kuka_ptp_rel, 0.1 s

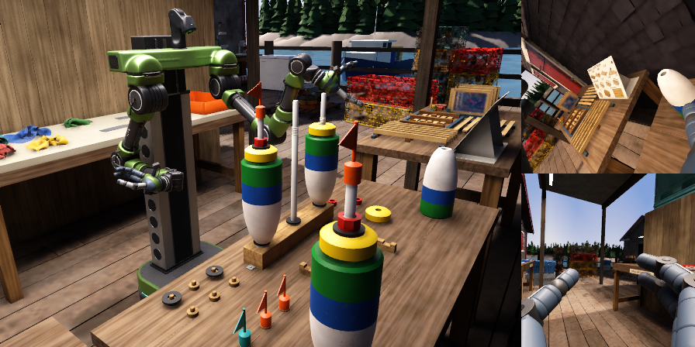R joints 1 -43 135 -102 -74 160, 173 -442 231, -39 -84 38, -87 47 13, 63, tips 0 -41 146, 12 39 146, -12 40 147. L joints -11 57 101 -26 -105 62, 747 261 530, 65 76 -9, 43 -46 -77, 126, tips 0 88 137, 12 -87 139, -12 -87 139. Torso joints 438. Base. Camera 1427 -1177 726, -59 73 -34, 78 63 -1

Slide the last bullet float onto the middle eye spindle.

R: GRIP(63.0)
L: PTP_REL {A1 0.77, A2 -3.06, A3 0.60, A4 -1.86, A5 1.92, A6 -6.13}
